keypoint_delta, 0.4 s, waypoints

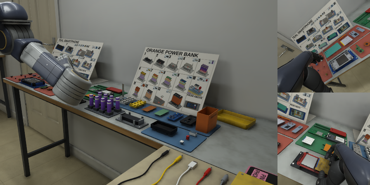R -316 351 1091, -30 92 25, 64 0 77, 23, tips 17 20 107, 17 72 108, 6 44 68, -10 40 60, -21 40 54. L -773 148 1336, 0 100 0, -64 0 -76, 96, tips 15 12 123, 21 -106 124, 4 -106 125, -13 -107 122, -28 -104 102. Base. Camera 385, 1 29 96, 100 -3 0

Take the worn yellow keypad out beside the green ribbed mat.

R501495504502499503497499496t500502499i501496499m500500499r500501499l500501499 L500500500500500500500500500 B500500500
